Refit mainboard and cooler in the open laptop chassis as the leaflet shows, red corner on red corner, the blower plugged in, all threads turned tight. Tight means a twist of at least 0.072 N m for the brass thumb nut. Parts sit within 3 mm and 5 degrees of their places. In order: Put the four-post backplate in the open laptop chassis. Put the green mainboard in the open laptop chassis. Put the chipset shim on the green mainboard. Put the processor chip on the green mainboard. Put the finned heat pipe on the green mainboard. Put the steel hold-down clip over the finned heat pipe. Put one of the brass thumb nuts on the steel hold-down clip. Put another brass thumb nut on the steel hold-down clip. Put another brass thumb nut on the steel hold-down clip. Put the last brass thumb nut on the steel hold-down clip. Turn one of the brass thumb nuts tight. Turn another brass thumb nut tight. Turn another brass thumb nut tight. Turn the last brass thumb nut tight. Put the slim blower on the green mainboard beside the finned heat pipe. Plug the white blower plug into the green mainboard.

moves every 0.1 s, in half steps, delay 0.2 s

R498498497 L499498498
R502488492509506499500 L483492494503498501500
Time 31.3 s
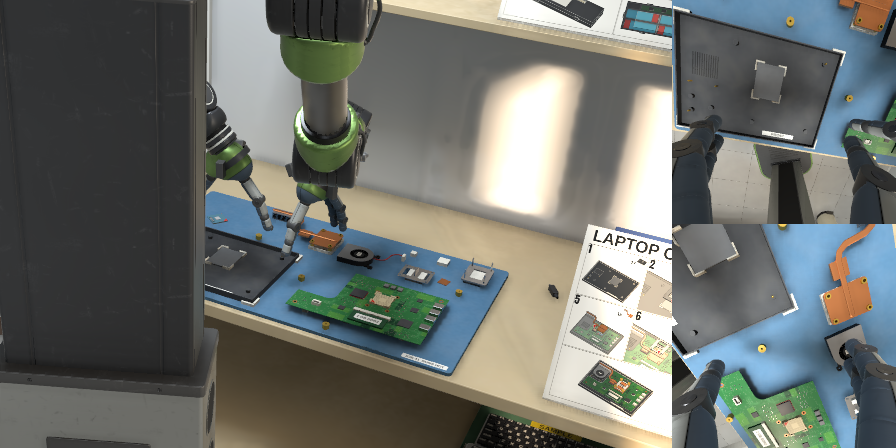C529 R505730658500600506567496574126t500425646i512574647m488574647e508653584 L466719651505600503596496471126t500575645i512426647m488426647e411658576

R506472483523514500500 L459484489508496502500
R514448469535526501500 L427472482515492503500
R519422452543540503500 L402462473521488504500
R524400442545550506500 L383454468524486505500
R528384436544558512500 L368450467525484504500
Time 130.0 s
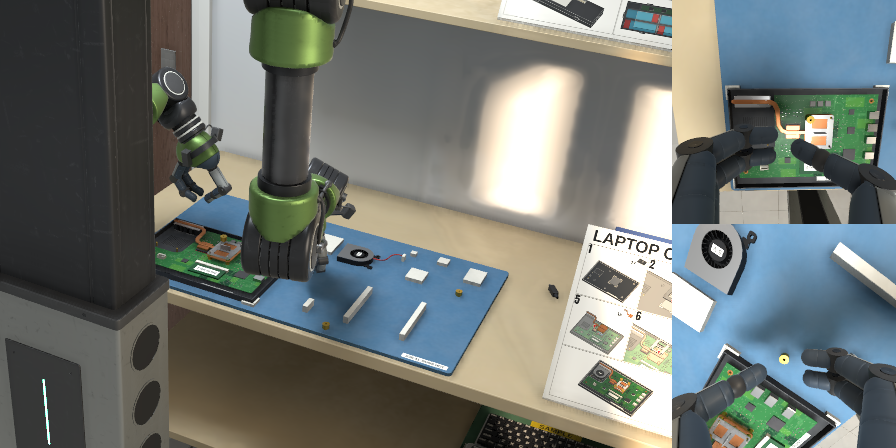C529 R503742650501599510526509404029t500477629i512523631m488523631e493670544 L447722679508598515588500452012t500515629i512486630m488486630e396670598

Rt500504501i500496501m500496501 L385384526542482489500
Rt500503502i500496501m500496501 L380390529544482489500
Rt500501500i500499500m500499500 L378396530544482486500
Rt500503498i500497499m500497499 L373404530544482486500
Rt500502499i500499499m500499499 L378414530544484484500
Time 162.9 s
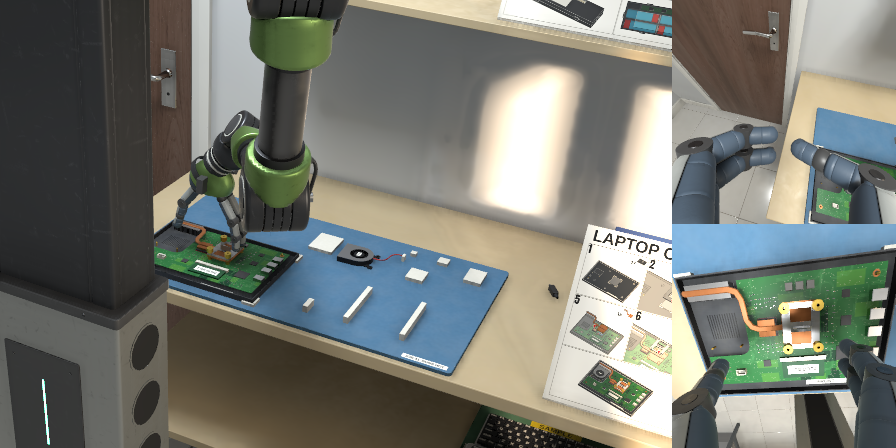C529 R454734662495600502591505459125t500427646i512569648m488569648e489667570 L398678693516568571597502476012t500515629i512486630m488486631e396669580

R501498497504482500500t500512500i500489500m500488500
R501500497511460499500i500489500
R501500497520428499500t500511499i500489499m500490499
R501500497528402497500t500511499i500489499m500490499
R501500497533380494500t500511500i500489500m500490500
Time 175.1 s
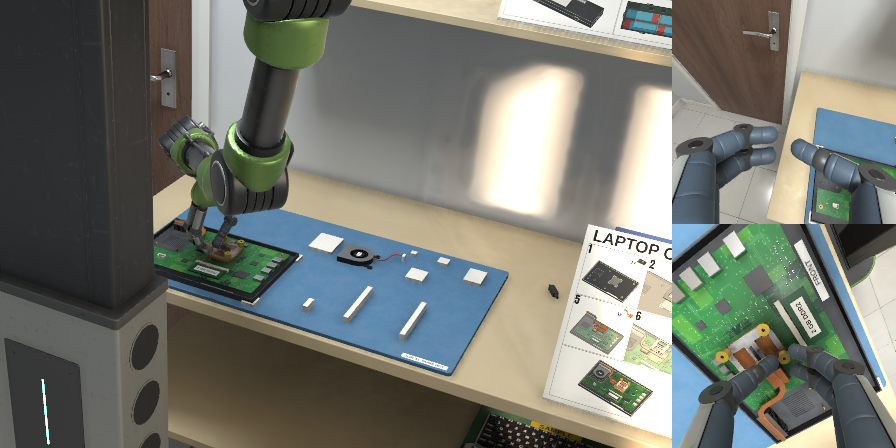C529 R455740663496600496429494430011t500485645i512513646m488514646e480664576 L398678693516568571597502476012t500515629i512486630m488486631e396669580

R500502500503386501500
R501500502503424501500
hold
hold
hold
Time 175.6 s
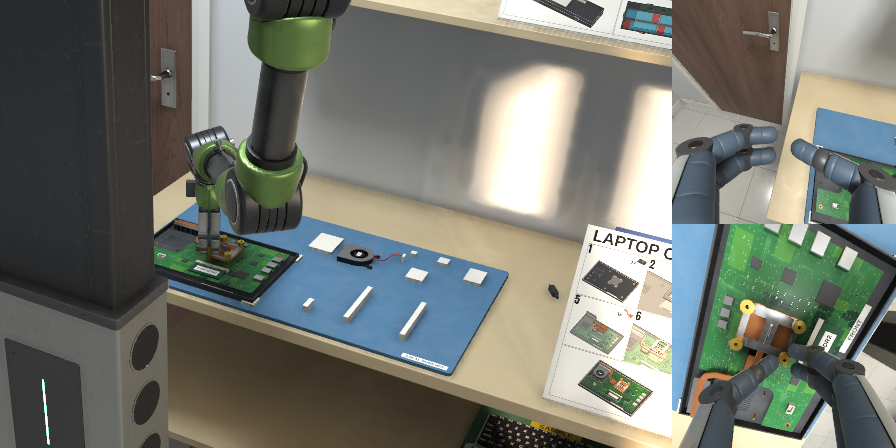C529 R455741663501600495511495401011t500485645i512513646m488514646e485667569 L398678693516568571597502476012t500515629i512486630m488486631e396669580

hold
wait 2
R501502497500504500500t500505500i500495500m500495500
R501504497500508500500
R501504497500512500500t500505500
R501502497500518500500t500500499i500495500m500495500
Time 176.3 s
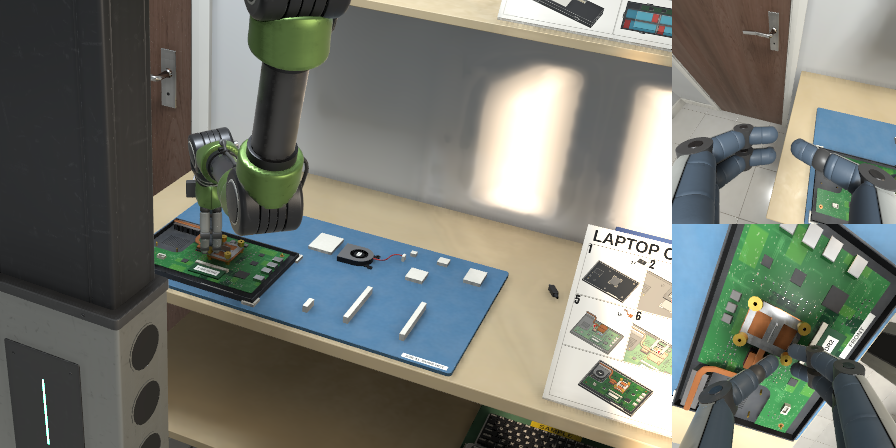C529 R455741663501600495515495401010t500486646i512513646m488513646e486667569 L398678693516568571597502476012t500515629i512486630m488486631e396669580

R503500496500548500500t500502499i500499499m500498499
R503500496500584500500t500506497i500497498m500496498
R504500495500616500500t500508497i500496498m500496498
R504500495500632500500
R504498495500642500500i500497499
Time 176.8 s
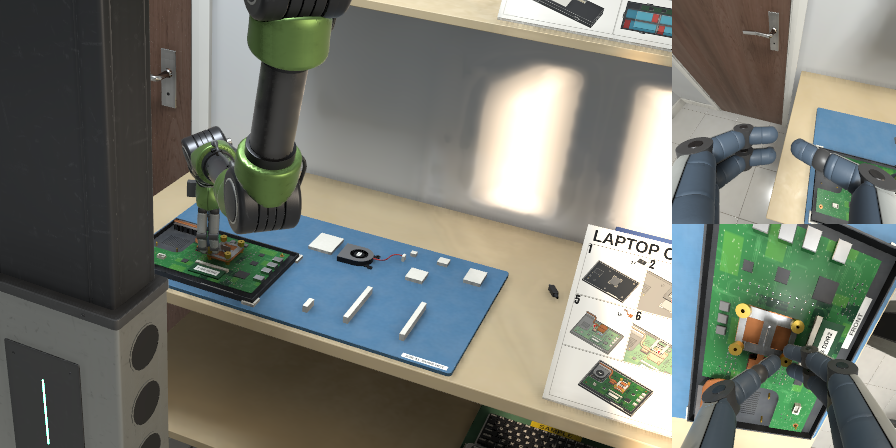C529 R455741663499600494490494401003t500488645i512508646m488509646e484666570 L398678693516568571597502476012t500515629i512486630m488486631e396669580

R503498494501644497500
R502498495501646497500
R501498493499646498500
R501498493499646498500
R501498493497644499500
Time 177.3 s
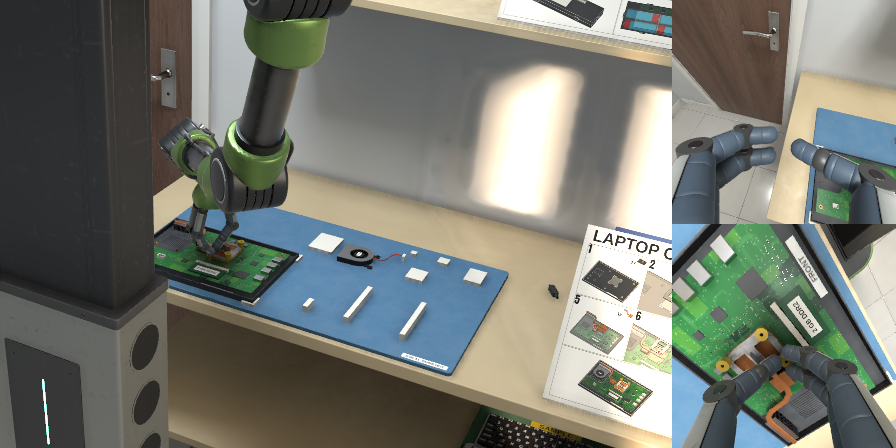C529 R456742662494600498411494455001t500489645i512507646m488508646e478662580 L398678693516568571597502476012t500515629i512486630m488486631e396669580

R499498494497644499500
R499496494497644499500
R497496495497644499500
R497496495498644501500
R497498495498644501500
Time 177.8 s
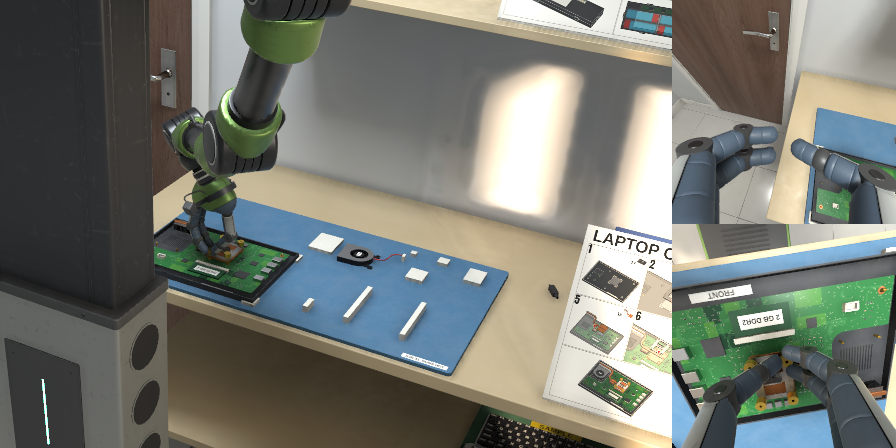C529 R456742662495600504417494555001t500490645i512507646m488509646e474654595 L398678693516568571597502476012t500515629i512486630m488486631e396669580

R496498497498646501500
R496498497498646501500
R497498499500646500500t500505498m500495498
R497498499500644500500
R497498499501644502500
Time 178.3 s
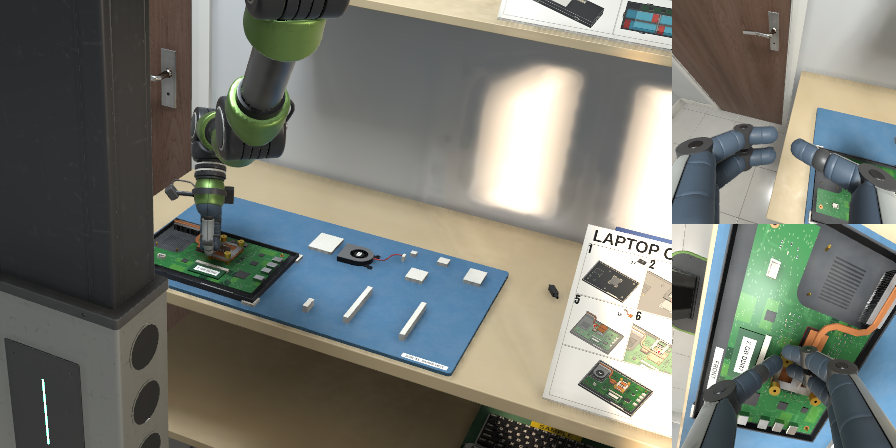C529 R455741661501600506507494600001t500490645i512507646m488509646e478652599 L398678693516568571597502476012t500515629i512486630m488486631e396669580

R500498500501644502500
R500498500501644502500
R500498500501644502500
R500498500501644502500
R502498499501644502500
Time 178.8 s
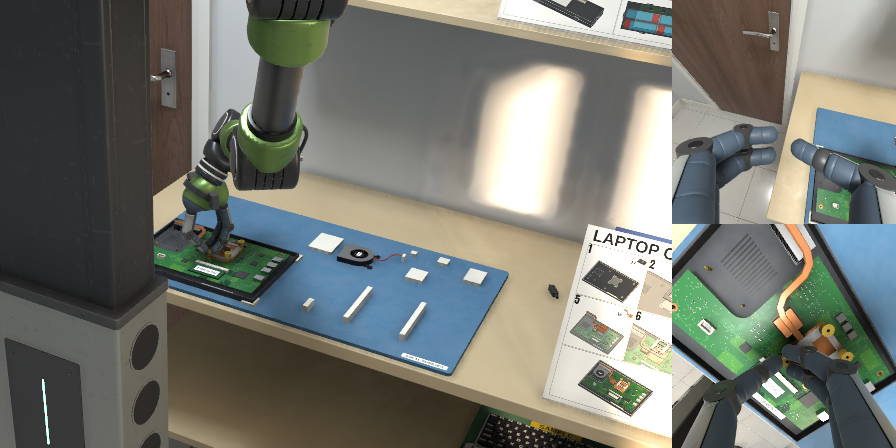C529 R454741662506600502590494543001t500490645i512507646m488509646e485660587 L398678693516568571597502476012t500515629i512486630m488486631e396669580

R503500501501644502500
R502500499501640502500
R504500498502632499500
R502498499502610499500
R502498499502570499500
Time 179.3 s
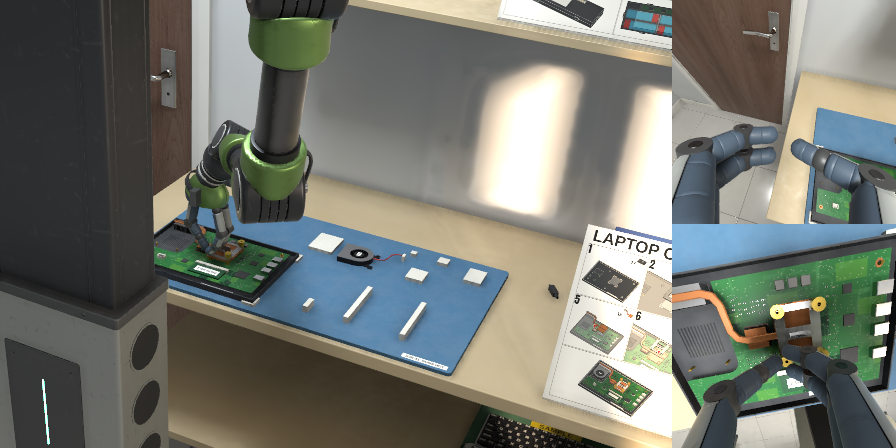C529 R454741663504600496582494444001t500490645i512507646m488509646e487666573 L398678693516568571597502476012t500515629i512486630m488486631e396669580

hold
R501500497502510499500t500504499i500499499m500496498
Rt500503499
hold
Rt500503499i500499500m500497499
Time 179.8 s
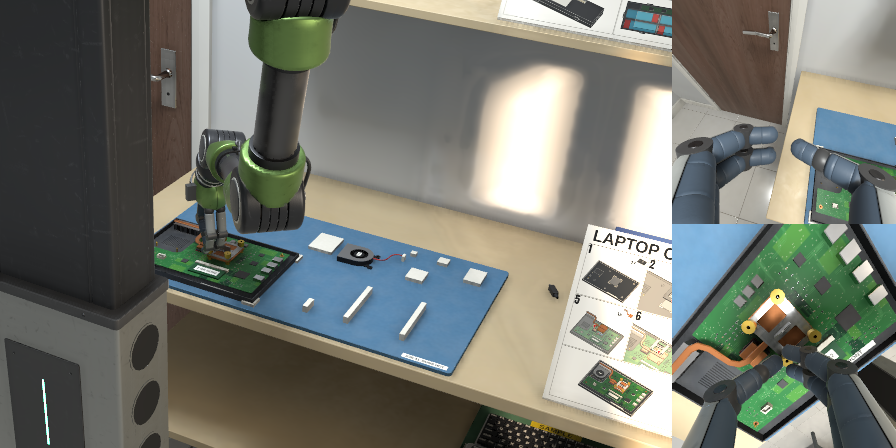C529 R455741663502600495545495411001t500490645i512507646m488509646e486667569 L398678693516568571597502476012t500515629i512486630m488486631e396669580

Rt500501500m500499500
R502498495500498500500t500499500i500501500m500501500
R502498495500468500500t500498500i500502500m500502500
R501498493500430500500t500497500i500503500m500503500
R499496494500394500500
R500494496500372500500
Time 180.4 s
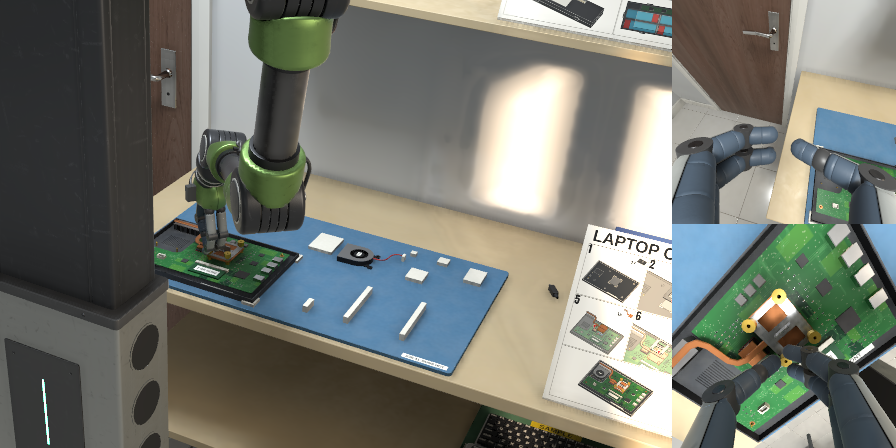C529 R455741663503600495553495415005t500487646i512508645m488510646e487667569 L398678693516568571597502476012t500515629i512486630m488486631e396669580

R499494498501360502500
R499494498501354502500t500501499
R499496498501354502500
R499496498499354503500
R500496496499354503500
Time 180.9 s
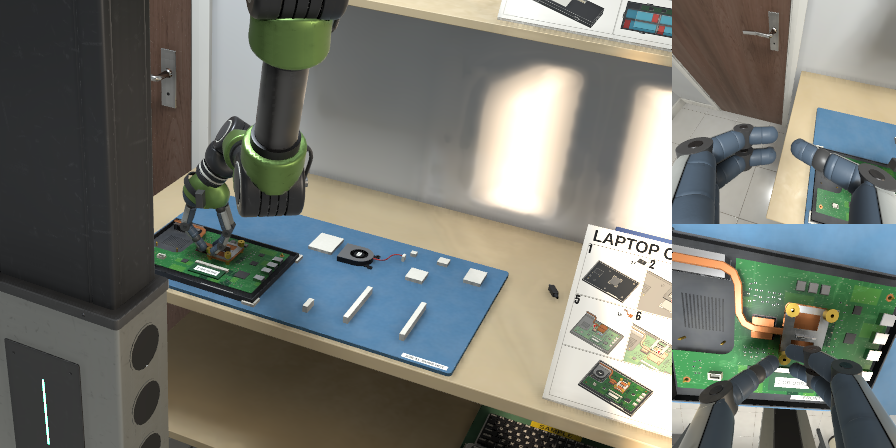C529 R455741662506600500600494493008t500486645i512510646m488512647e487664577 L398678693516568571597502476012t500515629i512486630m488486631e396669580

R500496496498354501500i500501500
R502498495498354501500
R502498495498354501500
R503496494498354501500
R502496495499354498500
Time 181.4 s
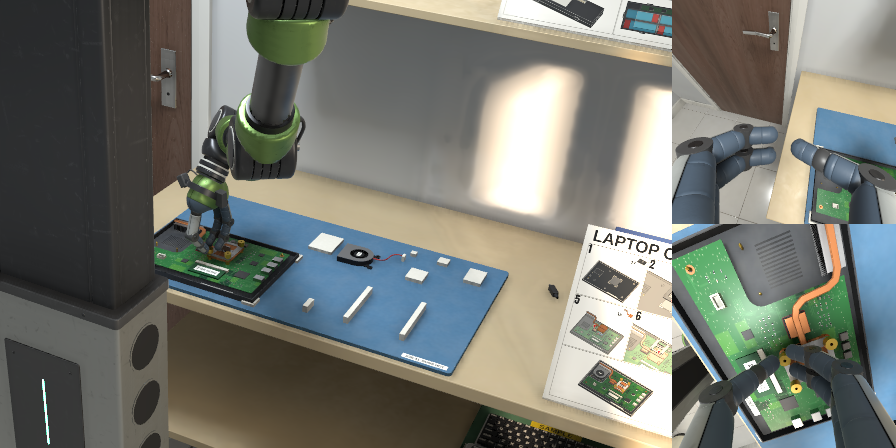C529 R455741662503600505554494584008t500487645i512511646m488512647e483656593 L398678693516568571597502476012t500515629i512486630m488486631e396669580

R503496496499354498500i500501501
R503498496499354498500
R503498496499354498500t500499501
R504498498500354500500i500501500m500501500
R504498498500354500500
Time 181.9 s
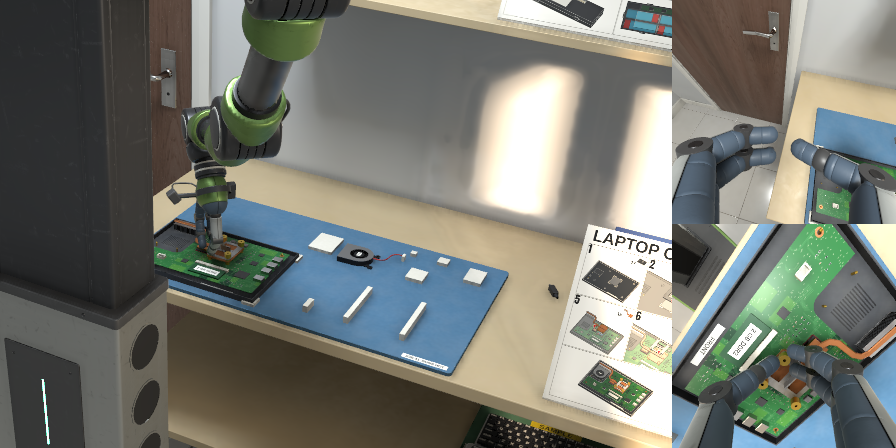C529 R455741662497600505453494588009t500487645i512512647m488513647e476651599 L398678693516568571597502476012t500515629i512486630m488486631e396669580

R504498498499354498500
R504498498501354497500
R502498499501354497500
R502498499502354499500
R500498500502354499500
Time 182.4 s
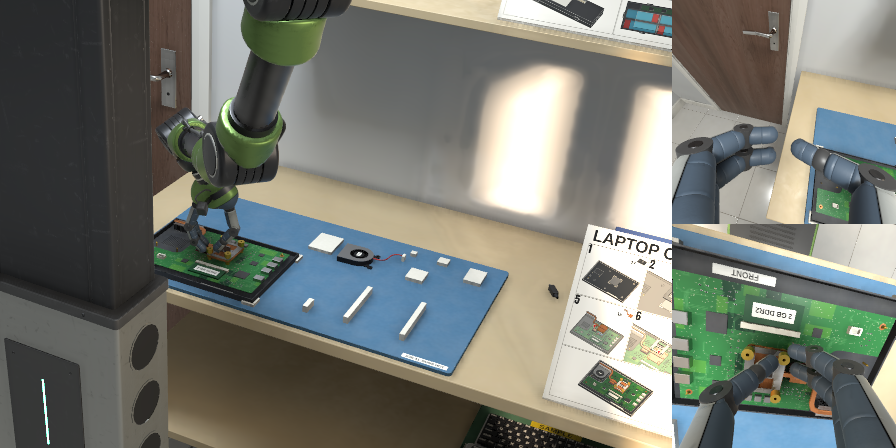C529 R455741662494600500400494501010t500485646i512513646m488513647e475657589 L398678693516568571597502476012t500515629i512486630m488486631e396669580

R502500499502354499500i500501500
R502500499502354499500
R500502500502358499500
R500502500503364501500
R500502500503378501500
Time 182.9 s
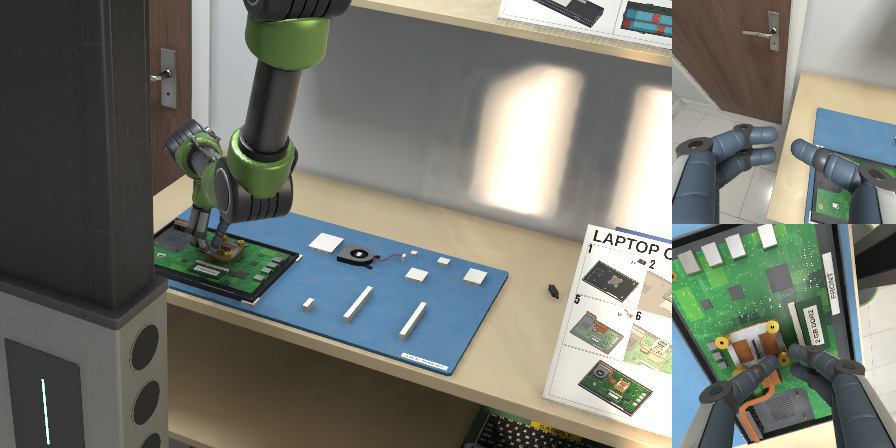C529 R455741662497600494451494413011t500485646i512513646m488513647e481665574 L398678693516568571597502476012t500515629i512486630m488486631e396669580

R500502500503416501500
R501500502503456501500
hold
hold
hold
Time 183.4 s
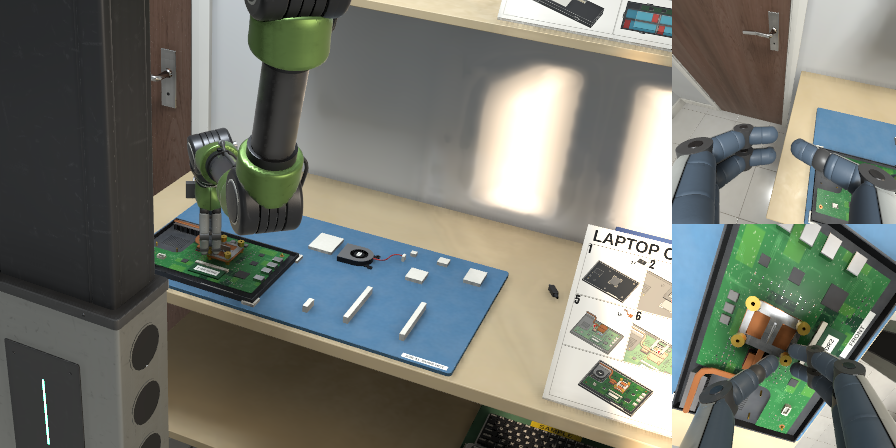C529 R455741663501600495515495401011t500485646i512514647m488513647e485667569 L398678693516568571597502476012t500515629i512486630m488486631e396669580

hold
hold
hold
R502500495
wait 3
R500498500500504500500t500505500i500496500m500496500
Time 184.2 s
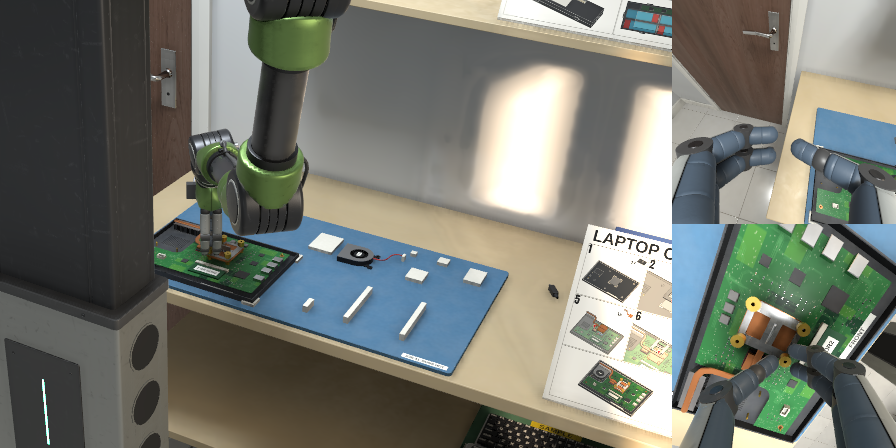C529 R455741662501600495516495401011t500485646i512514647m488513647e486667568 L398678693516568571597502476012t500515629i512486630m488486631e396669580

R499498503500508500500t500506500i500495500m500495500
R499498503500510500500t500506500m500495500
R500500500500518500500t500500499i500495500m500495500
R503500496500548500500t500503498i500498499m500498499
R503500496500584500500t500506497i500496498m500496498
R503498496500616500500t500509497m500496498
